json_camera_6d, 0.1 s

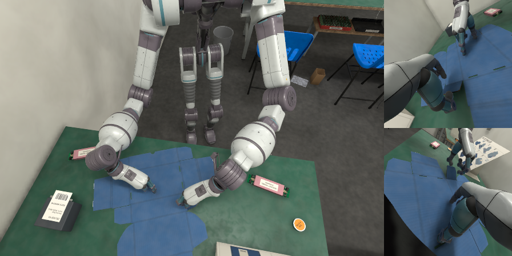R -224 258 907, 2 51 86, 87 42 -27, 71, tips 20 -5 153, 20 119 154, 9 54 80. L 5 304 845, -7 54 84, 89 -34 29, 29, tips 25 -24 133, 24 -92 135, 8 -55 93. Base. Camera 930, -2 -50 -86
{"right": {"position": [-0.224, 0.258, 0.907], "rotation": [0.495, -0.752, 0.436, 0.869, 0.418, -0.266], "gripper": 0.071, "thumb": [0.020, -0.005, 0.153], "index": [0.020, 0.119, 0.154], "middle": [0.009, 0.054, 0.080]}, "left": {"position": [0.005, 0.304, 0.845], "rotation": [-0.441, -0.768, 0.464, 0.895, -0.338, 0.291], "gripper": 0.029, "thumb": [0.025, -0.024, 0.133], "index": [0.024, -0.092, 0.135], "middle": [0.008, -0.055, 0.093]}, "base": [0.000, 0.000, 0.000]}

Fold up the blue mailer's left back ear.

{"right": {"position": [-0.226, 0.266, 0.922], "rotation": [0.496, -0.755, 0.429, 0.868, 0.418, -0.267], "gripper": 0.056, "thumb": [0.021, 0.004, 0.154], "index": [0.021, 0.111, 0.156], "middle": [0.009, 0.055, 0.079]}, "left": {"position": [-0.023, 0.305, 0.833], "rotation": [-0.446, -0.767, 0.462, 0.893, -0.342, 0.293], "gripper": 0.024, "thumb": [0.026, -0.029, 0.132], "index": [0.024, -0.092, 0.135], "middle": [0.008, -0.054, 0.093]}, "base": [0.000, 0.000, -0.001]}
